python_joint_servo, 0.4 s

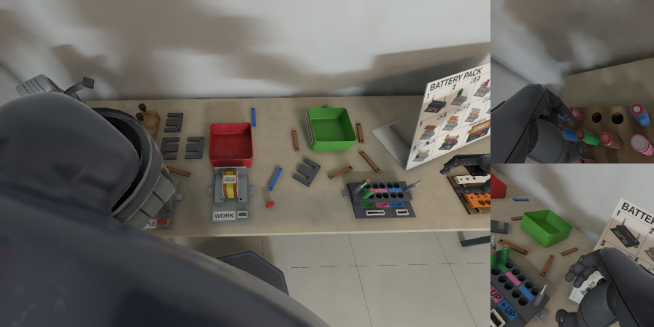R joints 37 68 -50 23 98 -85 -77, 614 -302 993, -8 33 -94, 55 80 23, 40, tips 15 19 125, 24 74 126, 6 74 125, -10 40 66, -21 39 60. L joints 91 47 -21 53 20 -61 -7, 211 800 940, 0 0 -100, -38 -93 0, 13, tips 15 -27 124, 15 -66 125, 6 -44 74, -10 -41 66, -22 -40 59. Torso joints 683. Base. Head 34 60. Camera 88 37 1527, 41 27 -87, 55 -83 0
right.servo_j([0.638, 1.184, -0.869, 0.406, 1.706, -1.490, -1.337])
right.gripper.move(0.040)
right.move_thumb(0.015, 0.019, 0.125)
right.move_index(0.024, 0.074, 0.126)
right.move_middle(0.006, 0.074, 0.125)
right.move_ring(-0.010, 0.040, 0.066)
right.move_little(-0.021, 0.039, 0.060)
left.servo_j([1.594, 0.823, -0.369, 0.931, 0.346, -1.069, -0.129])
left.gripper.move(0.013)
left.move_thumb(0.015, -0.027, 0.124)
left.move_index(0.015, -0.066, 0.125)
left.move_middle(0.006, -0.044, 0.074)
left.move_ring(-0.010, -0.041, 0.066)
left.move_little(-0.022, -0.040, 0.059)
torso.move(0.683)
base.move(0.000, 0.000, 0.000)
head.move(0.586, 1.056)

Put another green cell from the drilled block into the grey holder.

right.move_ring(-0.010, 0.040, 0.067)
left.servo_j([1.591, 0.809, -0.363, 0.889, 0.353, -1.023, -0.146])
left.gripper.move(0.005)
left.move_thumb(0.015, -0.033, 0.124)
left.move_index(0.015, -0.060, 0.125)
left.move_middle(0.006, -0.043, 0.074)
left.move_ring(-0.010, -0.041, 0.065)
left.move_little(-0.022, -0.040, 0.060)
head.move(0.587, 1.055)
